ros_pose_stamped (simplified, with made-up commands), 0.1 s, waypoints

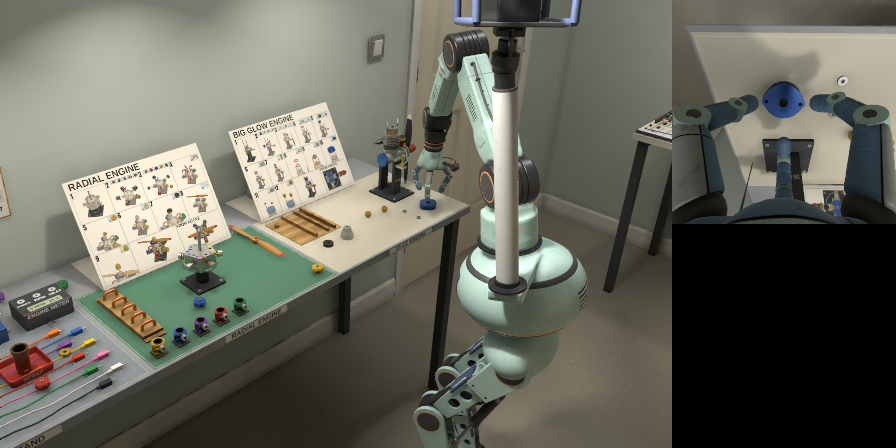R 294 -362 858, 0 -1 -100, 74 67 0, 64, tips 0 -40 142, 35 20 142, -35 20 143. Base. Camera -357 1651 1871, 39 -79 -48, -89 -45 2
pose: {position: {x: 0.2945, y: -0.3617, z: 0.8585}, orientation: {x: 0.406, y: 0.914, z: -0.002, w: 0.003}}
gripper: {position: 0.0644}
thumb: {thumb_x: 0.0000, thumb_y: -0.0401, thumb_z: 0.1425}
index: {index_x: 0.0349, index_y: 0.0203, index_z: 0.1422}
middle: {middle_x: -0.0349, middle_y: 0.0199, middle_z: 0.1426}
base: {forward: 0.0000, left: 0.0000, turn_left: 0.000}

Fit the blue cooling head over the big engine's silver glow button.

pose: {position: {x: 0.2945, y: -0.3617, z: 0.8565}, orientation: {x: 0.405, y: 0.914, z: -0.002, w: 0.004}}
thumb: {thumb_x: 0.0000, thumb_y: -0.0404, thumb_z: 0.1419}
index: {index_x: 0.0349, index_y: 0.0202, index_z: 0.1423}
middle: {middle_x: -0.0348, middle_y: 0.0199, middle_z: 0.1427}
base: {forward: 0.0001, left: 0.0006, turn_left: 0.000}
